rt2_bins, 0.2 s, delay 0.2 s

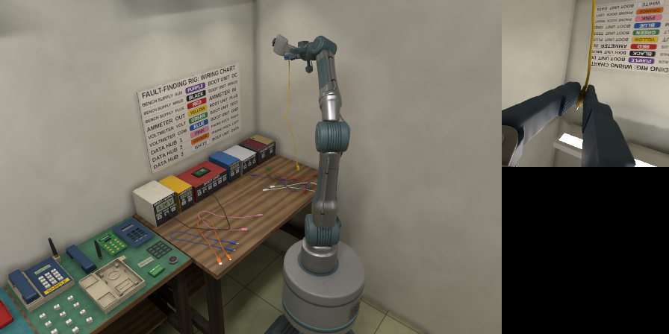R 443 -322 714, 89 -34 -30, 39 91 13, 10. Base. Camera -455 1008 1087, 56 -66 -51, -77 -64 -1

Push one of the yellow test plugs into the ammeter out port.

0 128 145 136 131 126 134 233 128 128 128
